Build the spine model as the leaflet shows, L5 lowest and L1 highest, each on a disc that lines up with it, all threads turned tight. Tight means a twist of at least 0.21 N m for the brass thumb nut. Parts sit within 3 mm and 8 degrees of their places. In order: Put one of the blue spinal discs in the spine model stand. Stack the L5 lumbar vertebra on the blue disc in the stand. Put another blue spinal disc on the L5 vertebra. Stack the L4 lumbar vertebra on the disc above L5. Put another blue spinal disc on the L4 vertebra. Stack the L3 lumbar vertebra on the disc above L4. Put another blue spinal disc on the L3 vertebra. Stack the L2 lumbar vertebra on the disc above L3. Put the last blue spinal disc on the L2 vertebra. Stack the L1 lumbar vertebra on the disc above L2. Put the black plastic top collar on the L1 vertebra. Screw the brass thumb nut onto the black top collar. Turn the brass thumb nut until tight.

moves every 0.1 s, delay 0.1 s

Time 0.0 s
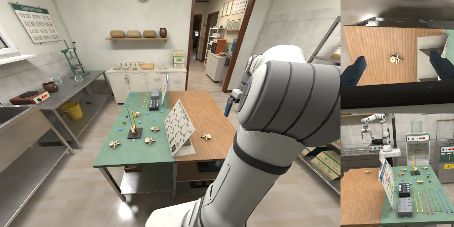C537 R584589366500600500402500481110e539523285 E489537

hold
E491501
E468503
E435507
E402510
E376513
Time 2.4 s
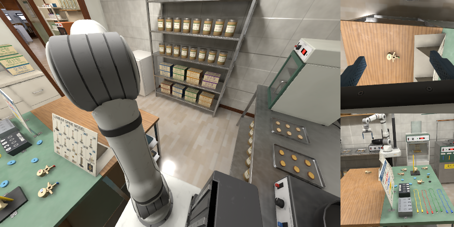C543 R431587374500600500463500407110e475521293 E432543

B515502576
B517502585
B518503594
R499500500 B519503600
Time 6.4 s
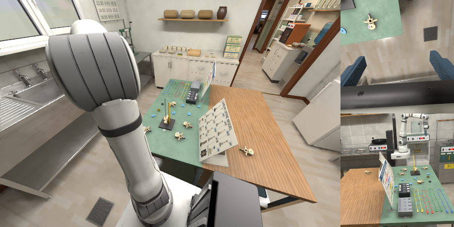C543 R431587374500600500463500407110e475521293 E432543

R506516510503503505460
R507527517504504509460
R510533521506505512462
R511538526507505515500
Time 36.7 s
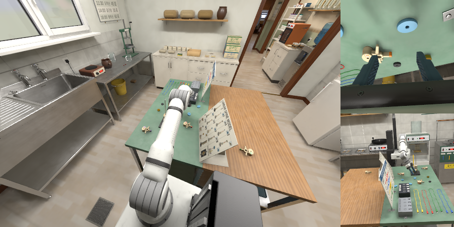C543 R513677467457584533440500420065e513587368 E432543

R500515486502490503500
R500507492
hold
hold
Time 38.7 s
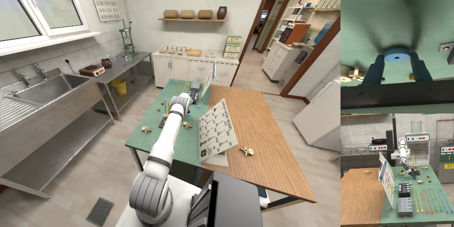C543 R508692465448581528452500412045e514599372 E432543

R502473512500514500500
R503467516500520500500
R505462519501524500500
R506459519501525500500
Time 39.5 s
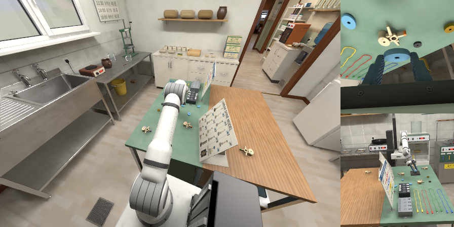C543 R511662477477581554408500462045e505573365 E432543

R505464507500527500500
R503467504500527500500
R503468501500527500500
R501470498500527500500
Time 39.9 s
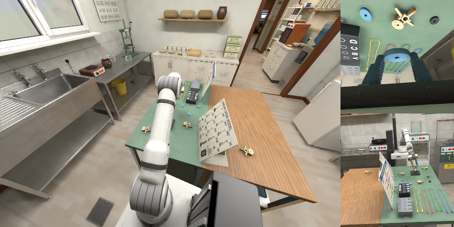C543 R513649479497581559400500495045e500566362 E432543

R501471495500528500500
R499472492500528500500
R499474489500528500500
R498477485500529500500
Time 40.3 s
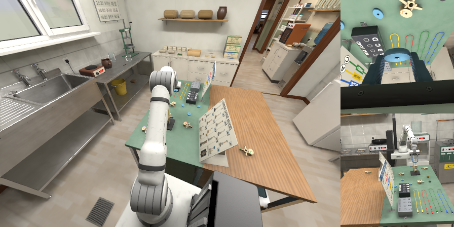C543 R513635476523581554408500539045e491558357 E432543

R496478483500529500500
R494480480500528500500
R493482477500528500500
R492485473500528500500
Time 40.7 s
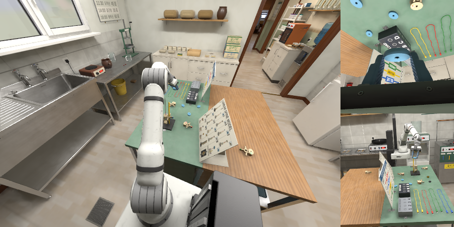C543 R511628469541581542428500569045e486555355 E432543

R490487471500528500500
R488489469500528500500
R486490467499528500500
R485492464499528501500
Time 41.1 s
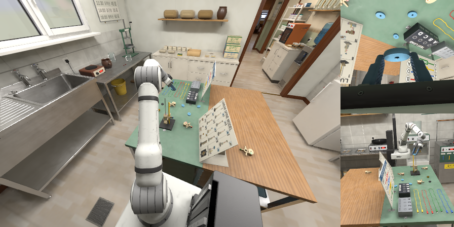C543 R506621455556580520466500594045e479552353 E432543

R483494463499527501500
R481495461499527500500
R480497460499527500500
R481499462500524501500
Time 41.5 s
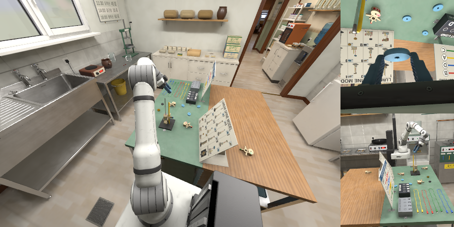C543 R499619438560580497505499600045e475550351 E432543

R483501467500521501500
R486502475499516501500
R490503483499510501500
R495503491499505501500
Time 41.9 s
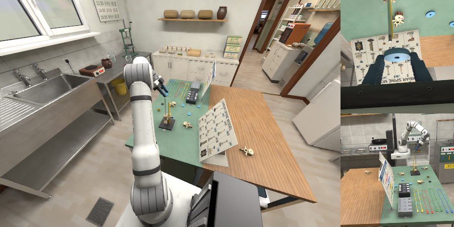C543 R493619428557581484528499596045e473549348 E432543

R498501496
hold
hold
R500507500
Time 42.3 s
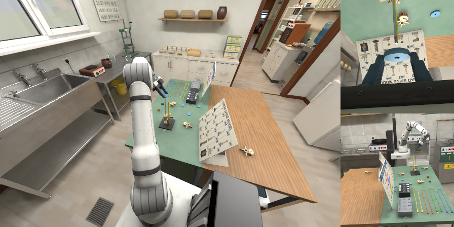C543 R492619427556581482530500595045e473548348 E432543

R500513501499500500500
R500514501
R500512501
R500514499
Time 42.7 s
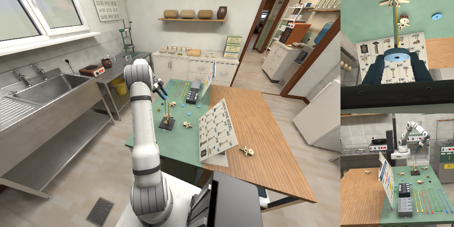C543 R492624427556581482530501595045e472550350 E432543

R500520499
R500532500
R500543500
R500550500
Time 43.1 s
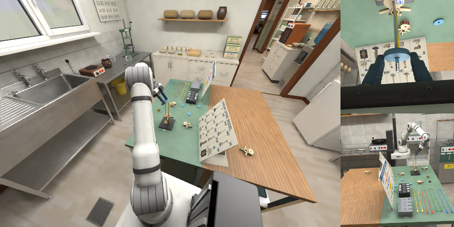C543 R492638427556581482530501595045e472554354 E432543

R500551500
R500550500
R500547500
R500538499
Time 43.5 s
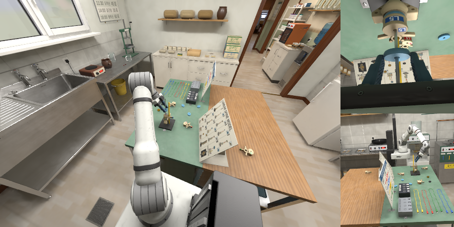C543 R492659427556580481530501595045e471563360 E432543

R500526499
R500514500
R500507500
hold
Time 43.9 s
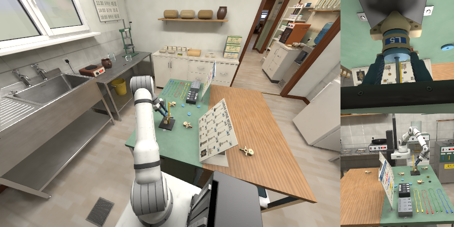C543 R492667427556581482530501595045e471566363 E432543

hold
R500500500
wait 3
R500500500500500500517
hold
hold
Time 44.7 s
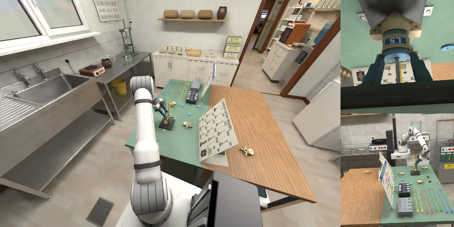C543 R492666427556581482530501595045e471566363 E432543

hold
hold
hold
R497498501
R488495504
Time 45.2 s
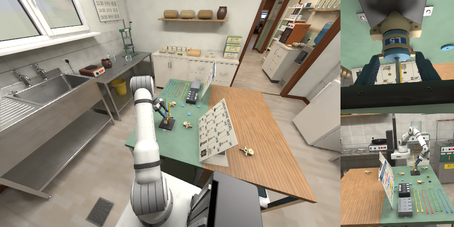C543 R492667427556581482530501595062e471566363 E432543

R482492505501500500500
R482488505501499500500
R486482504501496501505
R490472502500490502500
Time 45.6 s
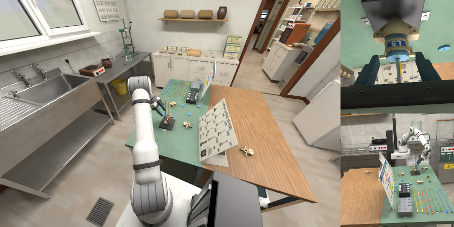C543 R486663429556581483529500596062e468566362 E432543

R494463500500485503500
R497456499501481503500
R500453498500478504500
R502453497500476504500
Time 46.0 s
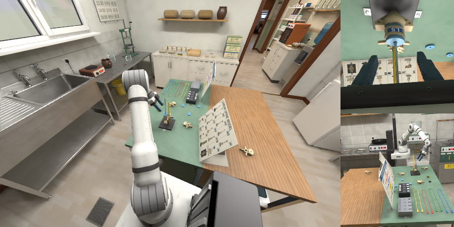C543 R483646429555583497505500600067e468551350 E432543

R506456496500475504500
R510460495499475503500
R515463493499475503500
R519466491499475503500
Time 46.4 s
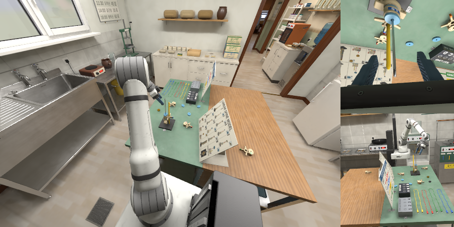C543 R485630428549586514473500596067e472539338 E432543

R524469489499475502500
R529473487498475501500
R535478485498476501500
R541482482500477500500
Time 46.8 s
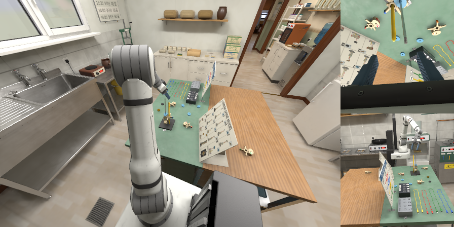C543 R495617423538588529439500580067e480529321 E432543

R546487480501479499500
R550491478501481499500
R552495478501484499500
R554499477502487498500
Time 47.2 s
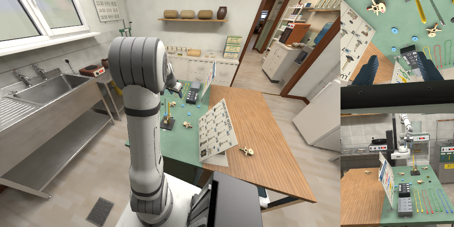C543 R517611414526587541416499554067e488523305 E432543

R555502476503489497500
R555504476503492497500
R554505476504494497500
R550507478504496497500
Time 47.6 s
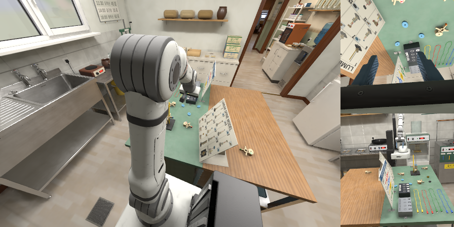C543 R537612405522585548409499543067e492522300 E432543

R542507481503498497500
R531505486503500498500
R520504491
R509502496
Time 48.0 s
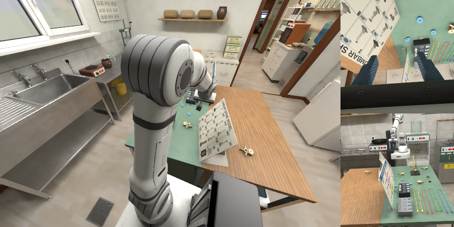C543 R556615396523581554408500539067e497522298 E432543

hold
hold
R500499500
hold
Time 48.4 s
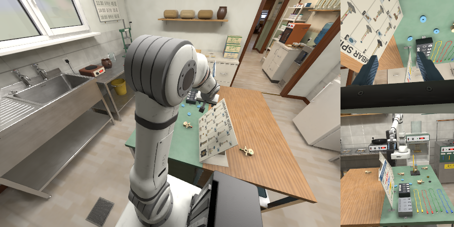C543 R557615396523581554408500539067e497522298 E432543

R500500500
B498500500
B493500501
B487500502
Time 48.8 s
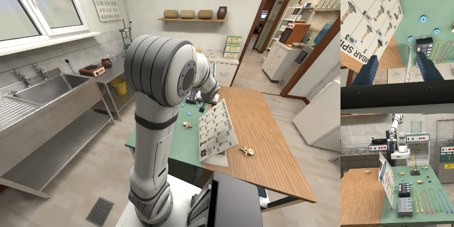C543 R558615396523581554408500539067e498522298 E432543

B481500503
B476500505
B471500506
B465500508
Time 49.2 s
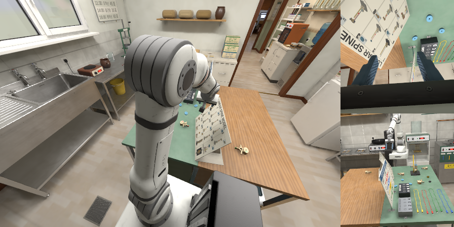C543 R557615396523581554408500539067e496522299 E432543

B461499510
B457499511
B453499510
B450499509
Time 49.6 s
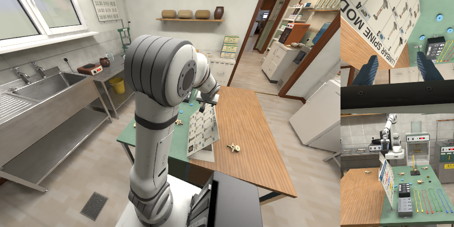C543 R558615396523581554408500539067e495522299 E432543

B449499509
B448499509
B447498509
B447498508
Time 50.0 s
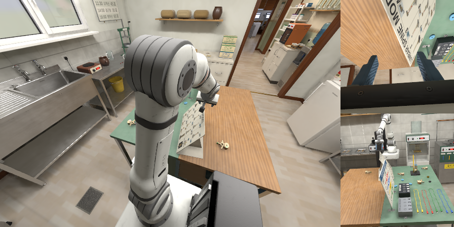C543 R557615396523581554408500539067e497522298 E432543

B447498507
B449498505
B452498504
B455498502
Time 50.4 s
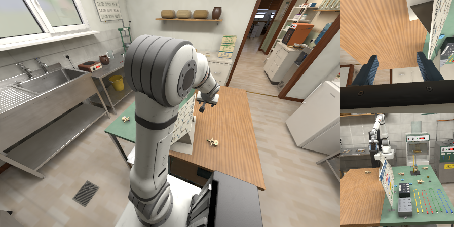C543 R557615396523581554408500539067e494522300 E432543

B458498500
B462498499
B467497499
B472497498
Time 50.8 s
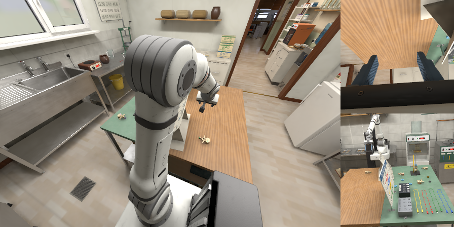C543 R557615396523581554408500539067e495522299 E432543

B478497494
B484497493
B489497493
hold
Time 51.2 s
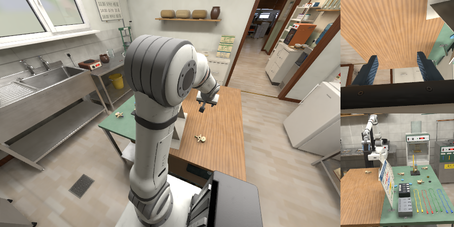C543 R557615396523581554408500539067e496522299 E432543

hold
hold
hold
hold
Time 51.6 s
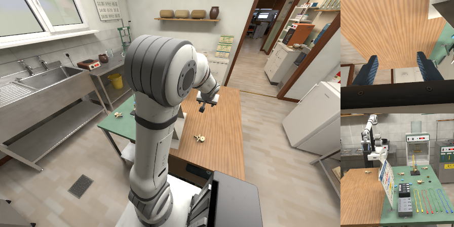C543 R557615396523581554408500539067e497522298 E432543

R500505499498496501500 B500500500
R500511498496492502500
R502519495494487502500
R503525493493483502500
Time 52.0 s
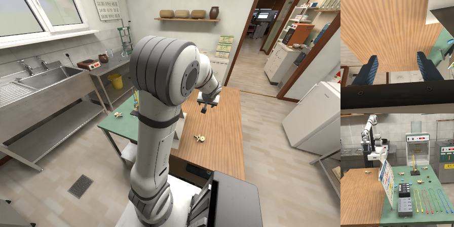C543 R558618395517583552405500532067e499523300 E432543

R503530492494479501500
R504534492495476500500
R505536490497475500500
R505537490498476500500
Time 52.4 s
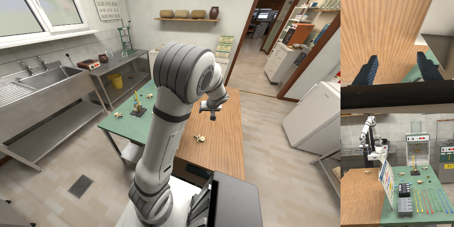C543 R559631392500588548400500500067e507526306 E432543

R506538489500476500500
R506538489501475500500
R506539489502476501500
R505539489503476501500
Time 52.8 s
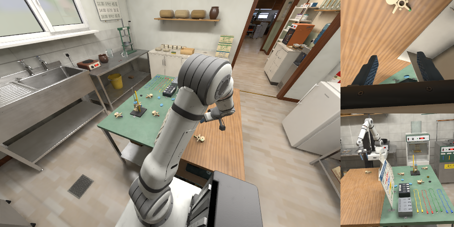C543 R561647387483587545406500465067e520533313 E432543

R505540489503476502500
R505540489503476502500
R505541489503477502500
R504540488503477503500
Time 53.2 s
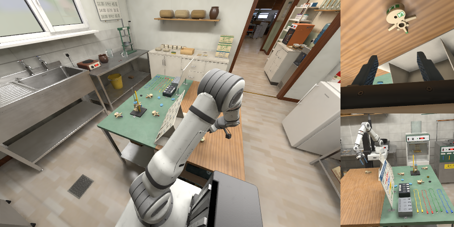C543 R564664383465585540424500435067e534544320 E432543

R504537489503479503500
R504533490502482503500
R502526493501487502500
R501518496501491501500
